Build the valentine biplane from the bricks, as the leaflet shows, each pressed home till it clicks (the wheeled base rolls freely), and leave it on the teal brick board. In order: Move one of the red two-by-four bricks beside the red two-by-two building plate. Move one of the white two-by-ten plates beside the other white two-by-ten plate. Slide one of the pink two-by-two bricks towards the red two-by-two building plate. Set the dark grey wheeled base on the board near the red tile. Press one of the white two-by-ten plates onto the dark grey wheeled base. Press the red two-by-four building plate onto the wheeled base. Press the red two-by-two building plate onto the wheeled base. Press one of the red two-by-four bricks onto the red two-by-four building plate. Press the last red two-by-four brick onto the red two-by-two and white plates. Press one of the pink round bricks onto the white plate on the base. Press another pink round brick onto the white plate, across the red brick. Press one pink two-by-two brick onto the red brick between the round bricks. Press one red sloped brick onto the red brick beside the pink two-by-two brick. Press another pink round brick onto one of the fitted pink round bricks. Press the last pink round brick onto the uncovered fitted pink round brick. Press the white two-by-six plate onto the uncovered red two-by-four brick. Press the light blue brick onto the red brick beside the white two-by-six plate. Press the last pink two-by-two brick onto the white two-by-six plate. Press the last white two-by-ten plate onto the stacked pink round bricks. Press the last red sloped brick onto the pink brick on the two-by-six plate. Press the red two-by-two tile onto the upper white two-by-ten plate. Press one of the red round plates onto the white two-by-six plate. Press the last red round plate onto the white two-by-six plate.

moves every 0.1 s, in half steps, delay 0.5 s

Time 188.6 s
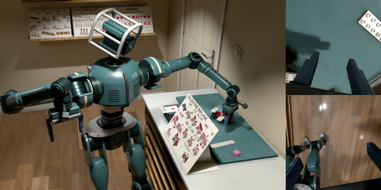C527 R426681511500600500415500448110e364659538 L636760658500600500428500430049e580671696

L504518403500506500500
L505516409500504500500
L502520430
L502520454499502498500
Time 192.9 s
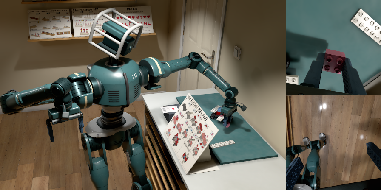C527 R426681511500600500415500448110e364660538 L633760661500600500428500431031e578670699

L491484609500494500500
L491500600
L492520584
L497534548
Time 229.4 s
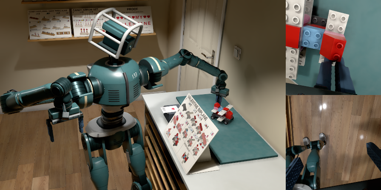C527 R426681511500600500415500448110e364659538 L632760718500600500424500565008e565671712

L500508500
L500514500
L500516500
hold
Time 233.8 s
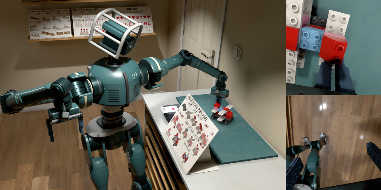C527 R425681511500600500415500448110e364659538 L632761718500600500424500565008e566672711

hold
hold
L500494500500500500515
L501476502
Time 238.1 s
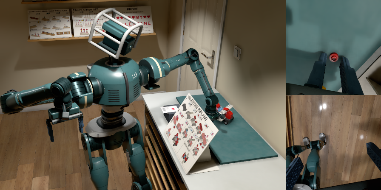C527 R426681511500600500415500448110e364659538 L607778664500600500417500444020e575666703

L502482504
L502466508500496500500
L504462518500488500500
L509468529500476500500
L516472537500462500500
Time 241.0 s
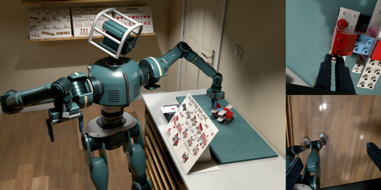C527 R426681511500600500415500448110e364659538 L622759706500600500576500435008e562659713

L505502506
L504504505
L503506501
L500506500
L500506500
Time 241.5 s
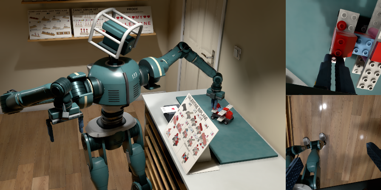C527 R426681511500600500415500448110e364659538 L623759707500600500576500435008e562660713

L500504500
L500502500
hold
hold
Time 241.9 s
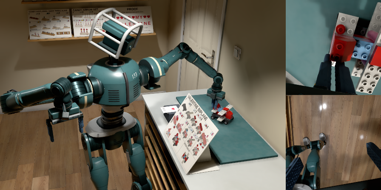C527 R426681511500600500415500448110e364659538 L623760707500600500576500435008e563661713

L500508500
L500514500
hold
hold
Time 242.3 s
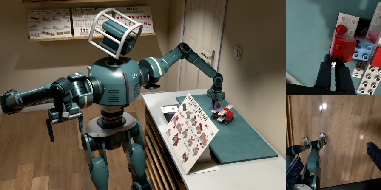C527 R426681511500600500415500448110e364659538 L623761707500600500576500435008e563661713

L500506500
L500504500
L500502500
hold
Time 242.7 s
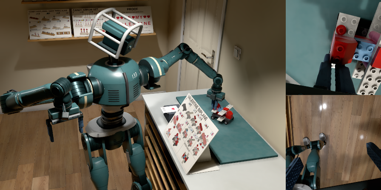C527 R425681511500600500415500448110e364659538 L623761707500600500576500435008e564661713

hold
hold
L500502500500500500510
L500502500500500500509
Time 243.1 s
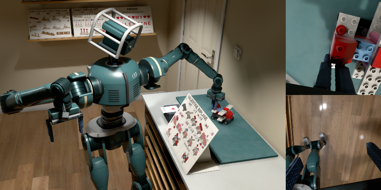C527 R425681511500600500415500448110e364659538 L623761707500600500576500435008e564661712

hold
hold
L500496500500500500533
L500476500
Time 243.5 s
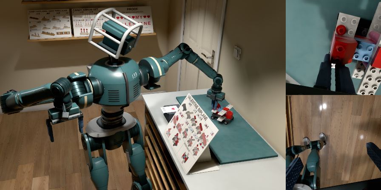C527 R426681511500600500415500448110e364659538 L623761707500600500576500435009e564661712

L498450501
L497420499
L497400499
L496390497
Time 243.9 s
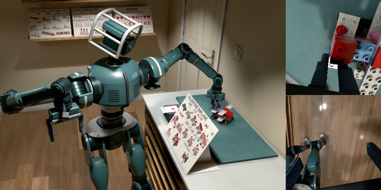C527 R426681511500600500415500448110e364659538 L623762707500600500576500435019e564661712

L496388491
L491394473
L485408454
L481442434e484478499
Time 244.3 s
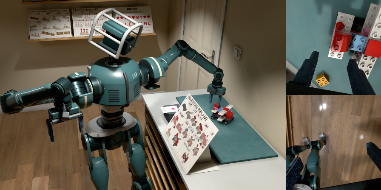C527 R426681511500600500415500448110e364659538 L623749707500600500576500435050e560657714

L479474424
L482496431
L487500451
L494502474
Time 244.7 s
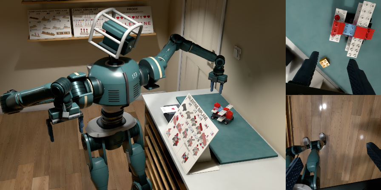C527 R426681511500600500415500448110e364659538 L622726703501600500576500435050e552648716

hold
hold
hold
hold
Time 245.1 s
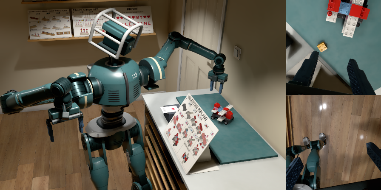C527 R426681511500600500415500448110e364660538 L618721689500600500576500435050e550644716

hold
hold
hold
hold
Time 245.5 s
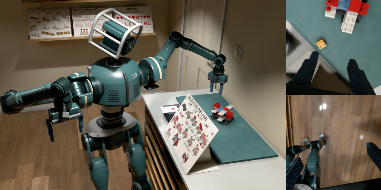C527 R426681511500600500415500448110e364660538 L617721687500600500576500435050e551644715

hold
hold
hold
hold
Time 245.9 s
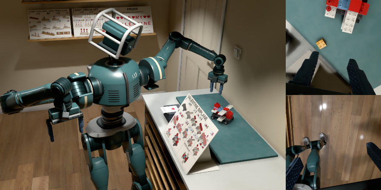C527 R426681511500600500415500448110e364660538 L617721687500600500576500435050e551644715

hold
hold
hold
hold
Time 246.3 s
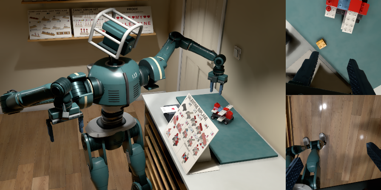C527 R426681511500600500415500448110e364660538 L617721687500600500576500435050e551644715

done
